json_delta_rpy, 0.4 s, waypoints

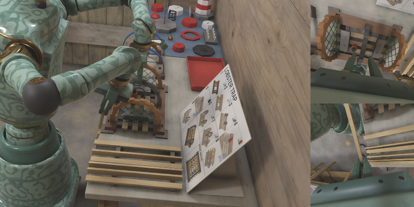R 379 -279 207, -31 0 -95, 95 0 -31, 7. L 480 14 167, 0 0 -100, 0 -100 0, 36. Base. Camera 506 -1212 956, 3 80 -60, 100 3 9

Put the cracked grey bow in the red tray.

{"right": {"grip": 0.00}, "left": {"position": {"x": -0.8, "y": 1.1, "z": -41.3}, "rotation": {"roll": 0.5, "pitch": -0.1, "yaw": 0.0}}}
